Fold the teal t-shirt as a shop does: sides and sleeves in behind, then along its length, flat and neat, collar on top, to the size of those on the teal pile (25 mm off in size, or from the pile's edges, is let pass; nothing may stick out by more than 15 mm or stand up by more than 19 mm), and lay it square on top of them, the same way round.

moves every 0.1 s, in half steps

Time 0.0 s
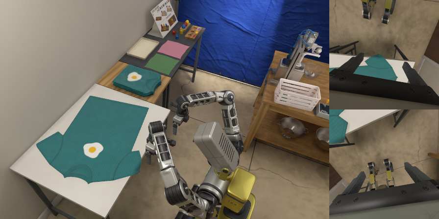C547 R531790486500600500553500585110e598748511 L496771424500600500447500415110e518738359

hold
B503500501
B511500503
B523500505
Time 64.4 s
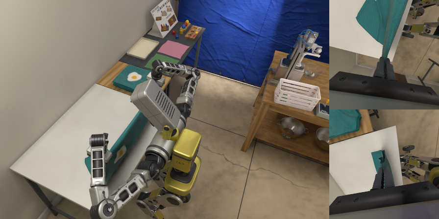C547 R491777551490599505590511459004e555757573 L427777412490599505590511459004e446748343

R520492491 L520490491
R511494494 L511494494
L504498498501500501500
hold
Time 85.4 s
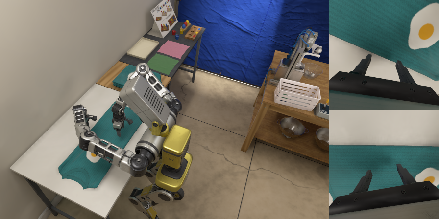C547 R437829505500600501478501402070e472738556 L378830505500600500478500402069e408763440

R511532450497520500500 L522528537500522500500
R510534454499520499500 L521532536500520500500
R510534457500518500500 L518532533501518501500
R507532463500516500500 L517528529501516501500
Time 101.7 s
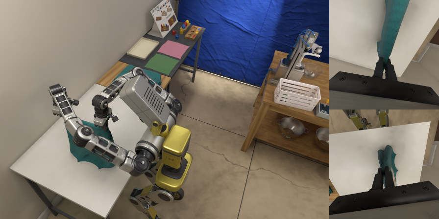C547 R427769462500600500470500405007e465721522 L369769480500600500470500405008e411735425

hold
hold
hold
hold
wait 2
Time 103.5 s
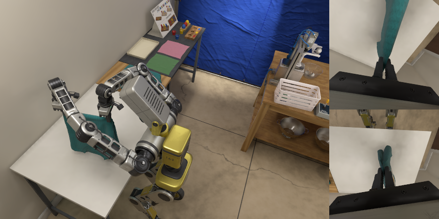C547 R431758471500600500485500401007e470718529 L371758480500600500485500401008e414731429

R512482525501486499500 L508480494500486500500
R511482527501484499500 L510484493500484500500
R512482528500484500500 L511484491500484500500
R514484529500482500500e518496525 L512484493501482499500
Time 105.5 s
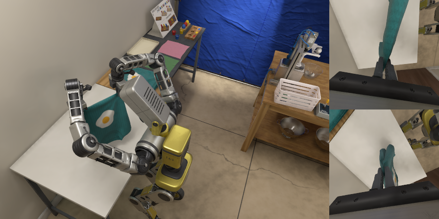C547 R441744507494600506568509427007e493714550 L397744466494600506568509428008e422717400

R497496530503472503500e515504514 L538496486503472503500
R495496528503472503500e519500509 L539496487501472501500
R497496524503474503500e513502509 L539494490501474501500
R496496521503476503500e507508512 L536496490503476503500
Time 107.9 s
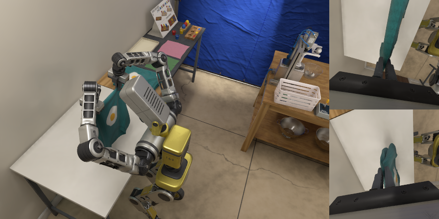C547 R439743517487599506590514459006e497716556 L414743462488599506590514459008e430711391

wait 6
B499500499
B499500495
B497500489
B496500481
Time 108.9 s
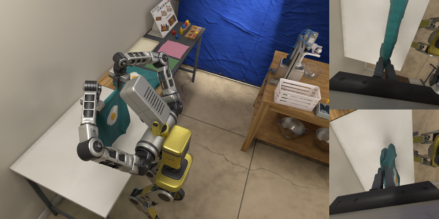C547 R441743519488599506589514457006e499716556 L414743463488599506589514457008e430711392

B494500474
L501500501 B493500467
R501500501 B491500461
B490501455
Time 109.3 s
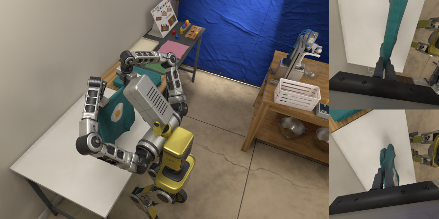C547 R451743524488599508584514448006e512716555 L419743472488599507584514448008e427711398

B489501449
B488501444
B486500439
R501498501500502500500 B485501434
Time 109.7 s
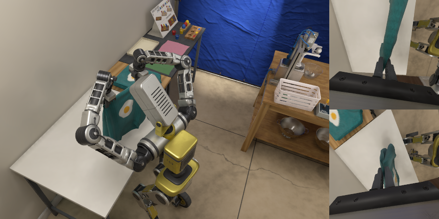C547 R469743530490599509574514435006e533716551 L428743484490599509574514434008e424711410

B484501429
B483501425
B483501422
R503500500 B482502419
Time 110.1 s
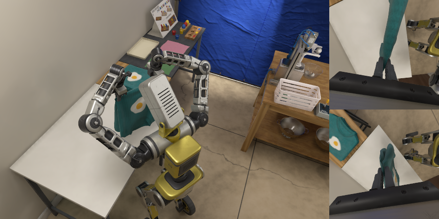C547 R494743534492599512557514419006e560716540 L444743498492599511558514419007e423711426

B482502417
L500500500 B481501415
B481501414
B481501414
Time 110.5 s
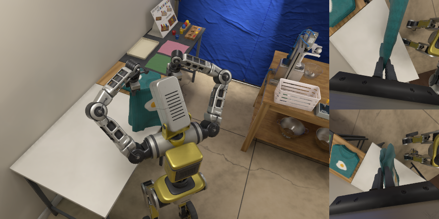C547 R522743531495599513535514407006e587716520 L464743509495599513536514408007e426711444

B481502414
B481502414
B481502415
B482501417
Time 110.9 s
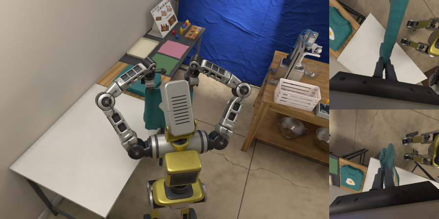C547 R547743521499599514511514402006e608716494 L487743514498599514511514402007e433711461

B482501420
B483501422
B483501425
B484501429
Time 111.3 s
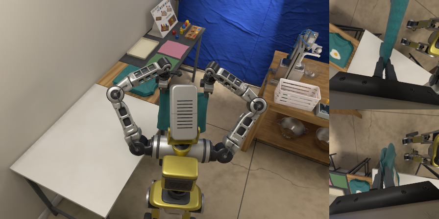C547 R568743506502599514488514402006e622716466 L507743514502599514489514402007e444711475

B485501434
B487501439
R499500501 B488501444
R499500501 B489501449
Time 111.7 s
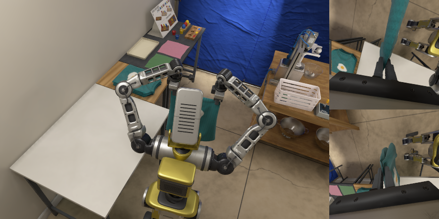C547 R582743492504599513471514405006e627716442 L523743510504599513471514405007e454711484

L499498499 B490500455
B491500462
B493500468
L499500501 B494500475
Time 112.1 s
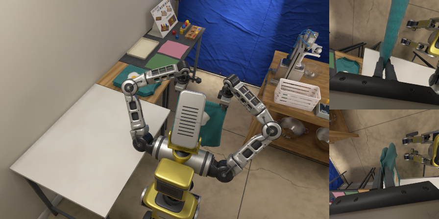C547 R589743483506599513461514409006e628716426 L532743506505599513461514409007e461711488

R499500501 B496500481
B498500488
R499500501 L497500500
B503500500
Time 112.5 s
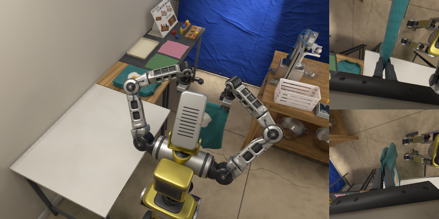C547 R590743480506599513458514410006e628716421 L535743506506599512458514410007e464711489

B509500500
B516500500
B522500499
B529500499
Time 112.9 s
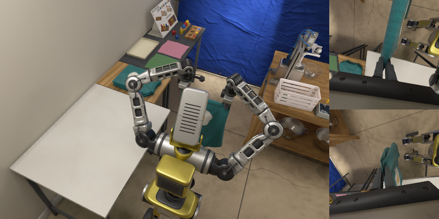C547 R593743487506599513458514410006e631716427 L537743512506599513458514410007e466711495

B535500499
B541500500
B546500499
B551500499
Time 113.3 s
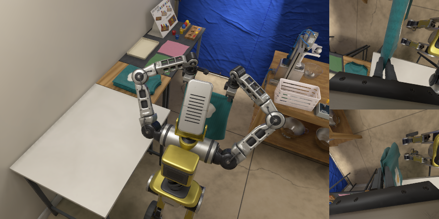C547 R601743503506599513458514411006e638716442 L545743529506599513458514410007e473711510

L501500501 B556500499
B560500499
B564500499
B567500498
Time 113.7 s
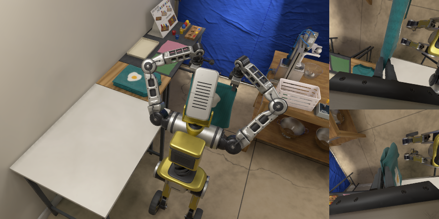C547 R612743527506599513457514411006e648716465 L557743553506599512458514410007e484711533

B570500498
B572500499
B573500499
B574500499
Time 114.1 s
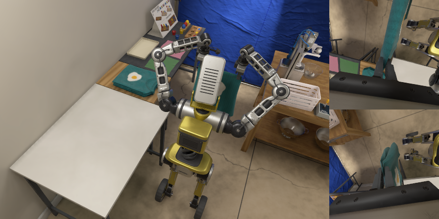C547 R625743554506599512457514411006e661716492 L570743581506599512458514411007e497711561

B574500498
B574500498
B574499498
B573500499
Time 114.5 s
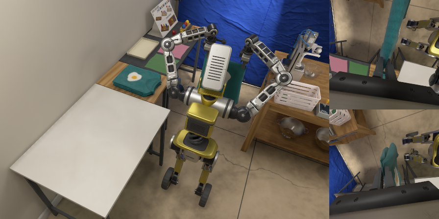C547 R639743583506599512457514411006e675716520 L584743609506599512457514411007e511711590

B570500499
B567500499
R499498499 B564500499
B561500499
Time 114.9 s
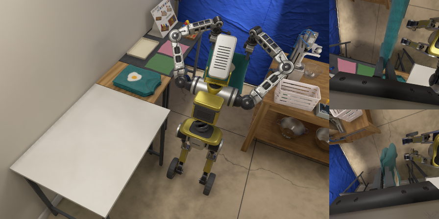C547 R652743608506599512456514411006e687716546 L597743635506599512457514411007e524711617

B556500499
B552500499
B547500499
B541500499
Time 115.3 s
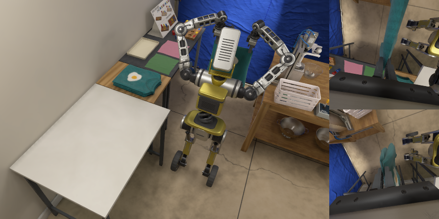C547 R661743628506599512456514411006e697716566 L606743654506599512457514411007e534711637

B535500499
B530500499
B524500499
B517500500
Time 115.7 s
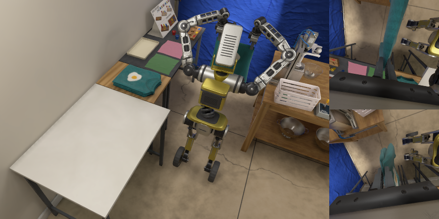C547 R667743638506599512456514411006e703716578 L612743665506599512456514411007e540711649

B510500500
hold
B501500504
B501500510
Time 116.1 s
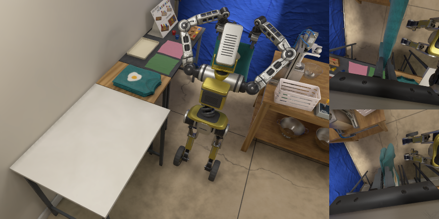C547 R667743640506599513457514411006e704716580 L612743666506599512457514411007e541711652

B503500517
B504500524
R500500500500498500500 B505500531
B506500537
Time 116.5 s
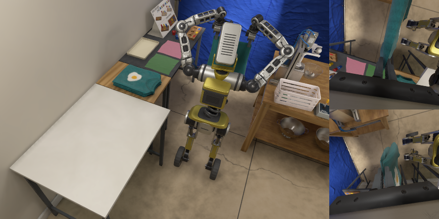C547 R662743646505599513464514408006e704716588 L605743669505599513464514408007e536711649

R499500501 L497500500 B507500543
B508500549
B509500555
B509501560
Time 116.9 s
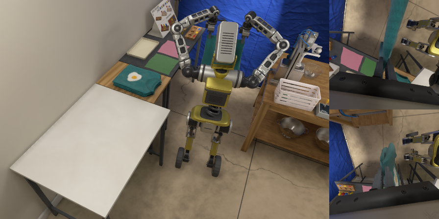C547 R651743658503599514479514403006e701716606 L591743671503599513478514403007e527712642

B510501565
B511501569
B512501573
B512501577
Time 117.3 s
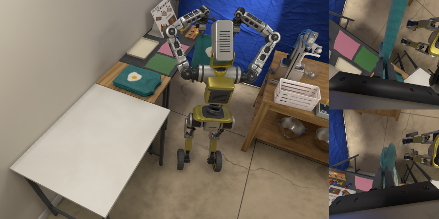C547 R633743671500599514499514401006e694716630 L572743672500599514499514401007e515712630

B512501580
R499498499 B512501582
B513501584
B514501586
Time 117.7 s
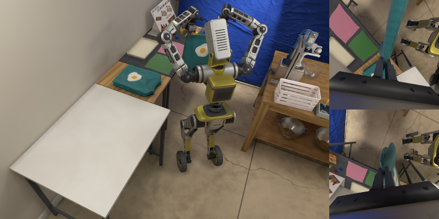C547 R610743681497599514523514404006e678716656 L550743667497599513523514404007e506712612

L499500499500498500500 B514501586
B513501586
R499500499 B513501586
B513501586
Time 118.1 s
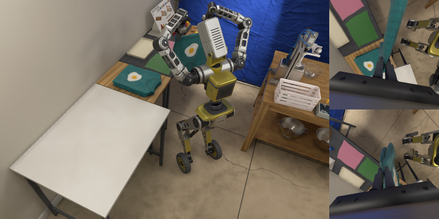C547 R583743686494599512547514413006e656716678 L529743656494599512547514413007e500712592

B513501584
B513501582
B513501580
B512501577
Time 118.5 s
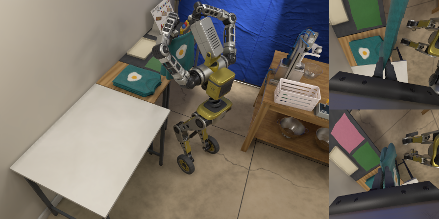C547 R557743683491599511567514427006e630716694 L513743642491599510567514427007e500712572

B511501573
B510500569
L501498501 B510500564
R501500501 B509500560
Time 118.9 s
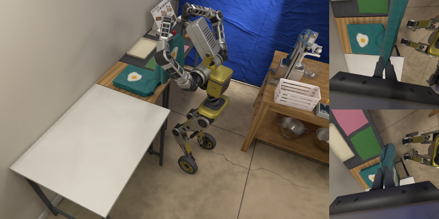C547 R538743677489599509580514441006e606716702 L502743627489599508580514442007e503712556

R501500501 B509501554
B508501549
B507500543
B505500537
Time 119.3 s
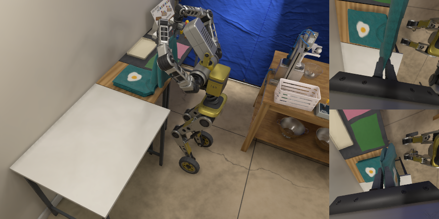C547 R525743670488599507587514453006e587716704 L496743616488599507588514454007e508711545

B505500530
B504500524
R501500501 B503500517
L500500503 B501500510
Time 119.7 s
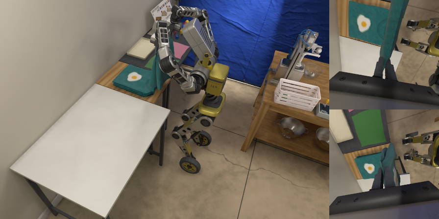C547 R519743666487599506590514459006e578716705 L494743610488599506590514459007e511711540

hold
L501500501500502500500
hold
hold
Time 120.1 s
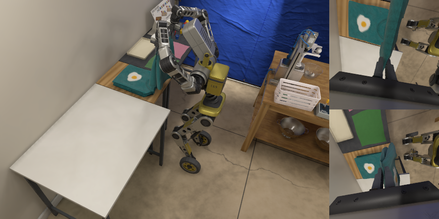C547 R519743666487599506590514459006e578716705 L494743610488599506590514459007e511712539

hold
hold
hold
hold
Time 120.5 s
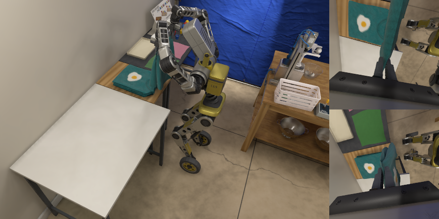C547 R519743666487599506590514459006e578716705 L494743610488599506590514459007e511712539

hold
hold
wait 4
R504504493 L503504494
R507510487 L505510489
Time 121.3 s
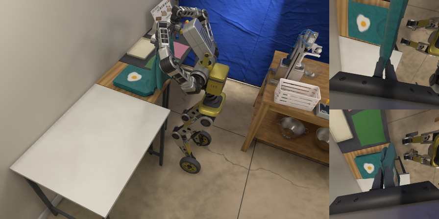C547 R520743665487599506590514459006e578716705 L495743610488599506590514459007e511712539

R508514483 L507514484
R508514483 L506514481
R507516484 L505516483
R507518484 L504518484
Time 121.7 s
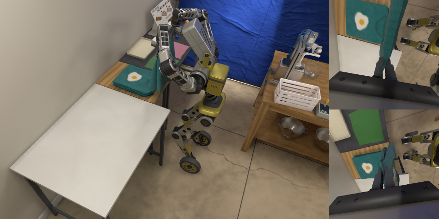C547 R521747662487599506590514459006e578716705 L496747606487599506590514459007e511713535

R505520486500502500500 L504520484
R504520484 L502520486
R502522486 L501522487
R500524489 L500524489
